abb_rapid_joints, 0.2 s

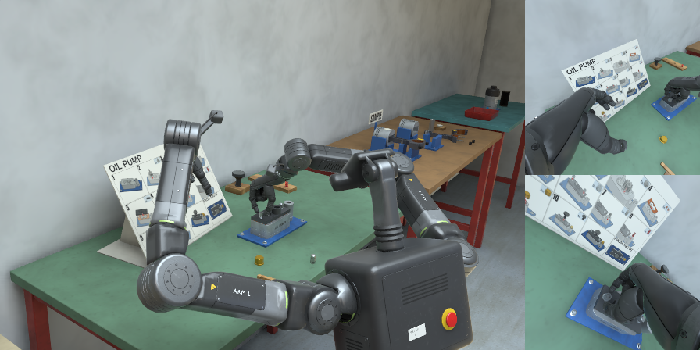R joints 136 13 -89 84 86 -76 52, 595 54 89, -1 -1 -100, 93 37 -1, 11, tips 15 28 124, 15 65 125, 7 45 65, -10 41 59, -22 41 52. L joints 3 109 69 97 115 -89 52, 458 331 260, 8 -50 -86, -99 -17 1, 70, tips 15 -4 125, 24 -89 126, 6 -89 126, -10 -40 66, -22 -39 60. Torso joints 79. Base. Camera -636 844 714, 80 -51 -33, -52 -85 5
T_ROB_R: MoveAbsJ [136.1,13.2,-88.6,84.2,85.7,-76.5,52.3], vmax, fine, tool0;
T_ROB_R: g_MoveTo 11.5;
T_ROB_R: Set_thumb [14.5,28.3,124.2];
T_ROB_R: Set_index [15.4,64.7,125.0];
T_ROB_R: Set_middle [6.9,44.8,64.7];
T_ROB_R: Set_ring [-9.9,41.1,59.0];
T_ROB_R: Set_little [-22.0,40.8,52.2];
T_ROB_L: MoveAbsJ [3.0,109.0,69.1,96.6,115.3,-88.5,51.9], vmax, fine, tool0;
T_ROB_L: g_MoveTo 70.0;
T_ROB_L: Set_thumb [14.7,-4.3,124.7];
T_ROB_L: Set_index [23.9,-89.3,125.5];
T_ROB_L: Set_middle [6.3,-89.4,125.6];
T_ROB_L: Set_ring [-10.2,-40.4,66.3];
T_ROB_L: Set_little [-21.6,-38.6,59.6];
Set_torso [79.2];
Set_base [0.0,0.0,0.0];

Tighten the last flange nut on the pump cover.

T_ROB_R: MoveAbsJ [129.9,16.3,-82.2,81.0,93.9,-71.2,21.8], vmax, fine, tool0;
T_ROB_R: g_MoveTo 10.9;
T_ROB_R: Set_thumb [14.7,28.2,124.2];
T_ROB_R: Set_index [15.2,65.8,124.8];
T_ROB_R: Set_middle [5.9,43.8,68.7];
T_ROB_R: Set_ring [-9.9,40.3,64.2];
T_ROB_R: Set_little [-21.0,38.8,58.2];
T_ROB_L: MoveAbsJ [2.9,108.9,69.0,96.7,115.3,-88.4,51.8], vmax, fine, tool0;
T_ROB_L: g_MoveTo 70.2;
T_ROB_L: Set_thumb [14.9,-3.6,124.6];
T_ROB_L: Set_index [23.9,-89.1,125.5];
T_ROB_L: Set_middle [6.2,-89.3,125.6];
T_ROB_L: Set_ring [-10.3,-40.6,66.0];
T_ROB_L: Set_little [-21.1,-39.1,59.3];
Set_base [-0.1,0.0,0.0];
